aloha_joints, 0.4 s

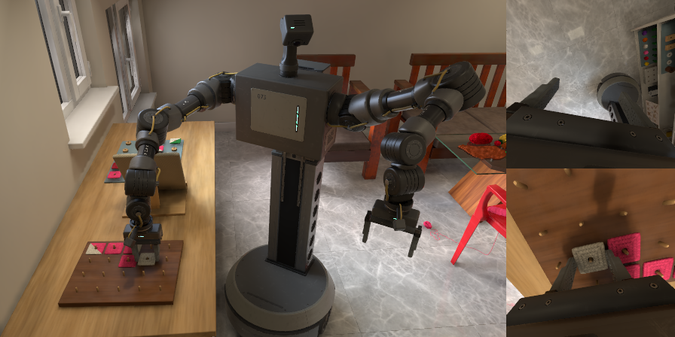R joints 87 12 -112 51 -70 11 101, 650 -211 40, 0 0 -100, 50 -87 0, 55. L joints -34 130 17 111 -56 22 136, 447 481 229, 0 0 -100, 0 -100 0, 110. Torso joints 724. Base. Camera 1340 530 947, -76 -40 -51, -47 88 1
[-0.601, 2.272, 0.293, 1.929, -0.972, 0.382, 2.365, 1.00, 1.511, 0.207, -1.949, 0.883, -1.226, 0.195, 1.770, 0.50, 0.724, 0.000, 0.000, 0.000]

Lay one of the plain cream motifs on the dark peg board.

[-0.601, 2.272, 0.293, 1.929, -0.972, 0.382, 2.365, 1.00, 1.506, 0.203, -1.951, 0.874, -1.222, 0.196, 1.766, 0.63, 0.724, 0.000, 0.000, 0.000]
